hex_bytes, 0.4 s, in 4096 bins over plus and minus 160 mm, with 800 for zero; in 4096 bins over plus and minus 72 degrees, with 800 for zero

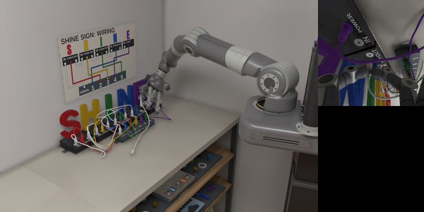R -93 727 1732, -53 82 -22, 40 1 -92, 4, tips 0 -18 159, 30 126 156, 0 9 161, -30 127 154. Base. Camera 804, 0 40 92, 100 1 0

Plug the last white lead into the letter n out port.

84B7F18777ED7FF81CFFF800800800800800800800800800800800800800800800
